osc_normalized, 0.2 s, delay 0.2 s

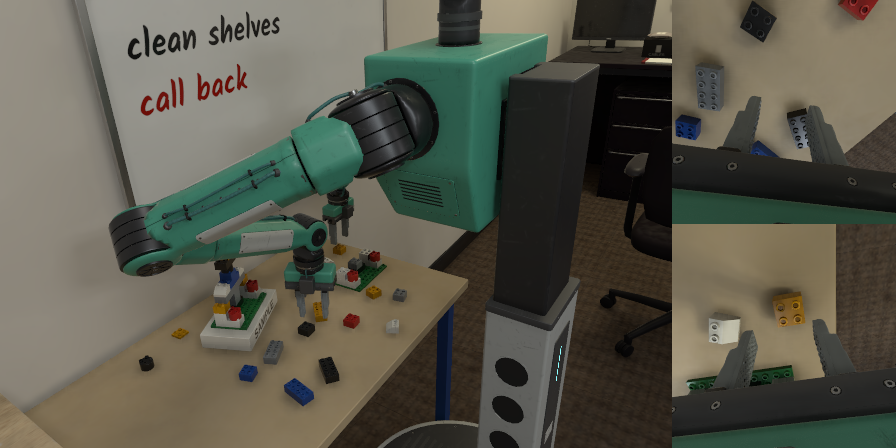R 570 -256 63, 2 1 -100, 7 -100 -1, 54. L 325 153 112, 1 0 -100, -88 -47 0, 44. Base. Camera -375 888 817, 58 -69 -43, -79 -62 -6

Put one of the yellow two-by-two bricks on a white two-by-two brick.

[0.000, -0.004, -0.004, -0.006, 0.014, 0.000, 0.02, -0.002, 0.000, 0.001, 0.000, 0.000, 0.000, 0.21, 0.000, 0.000, 0.000]
